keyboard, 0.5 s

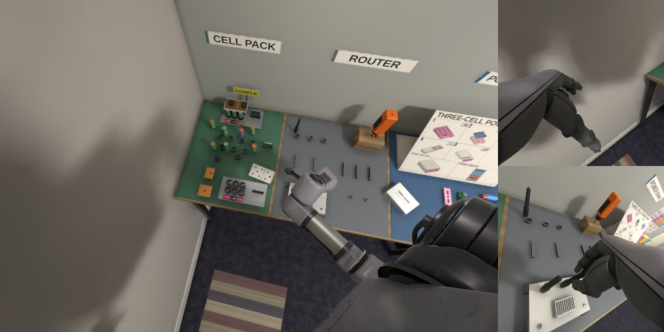R 236 833 258, 0 100 -1, 78 1 63, 13, tips 14 32 124, 22 60 126, 5 60 125, -12 42 57, -27 39 52. L -243 691 -223, 1 96 29, 92 11 -37, 96, tips 15 12 123, 26 -105 124, 5 -106 125, -16 -106 122, -40 -102 103. Base. Camera 960, 0 93 36, 100 0 0

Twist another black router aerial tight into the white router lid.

R> s1 q54 z8 thumb 0 1 0 index 0 -1 -1 middle 0 2 0 ring 0 -2 5 little 0 -1 4
